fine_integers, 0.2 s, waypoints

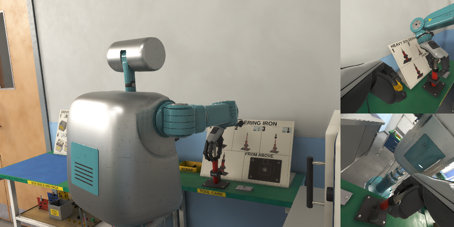R 475 -32 132, -1 1 -100, -100 2 1, 34, tips 15 22 125, 21 71 125, 4 71 125. L 416 170 202, 7 -50 -86, -100 0 -8, 27, tips 15 -26 125, 21 -68 125, 4 -68 125. Base. Camera -626 -941 586, 67 72 -17, 72 -69 -7
47535,-3242,13208,-21920,22453,210,3397,1525,2231,12457,2062,7107,12490,421,7148,12546,41578,16974,20201,19343,-19809,6022,2670,1507,-2608,12451,2082,-6797,12530,416,-6758,12488,0,0,0

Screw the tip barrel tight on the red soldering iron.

47590,-3315,13308,-26764,16365,-54,3415,1462,2250,12456,2066,7115,12486,376,7180,12542,41574,16981,20200,19333,-19804,6034,2714,1519,-2663,12455,2080,-6817,12534,414,-6751,12491,-2,-7,-2
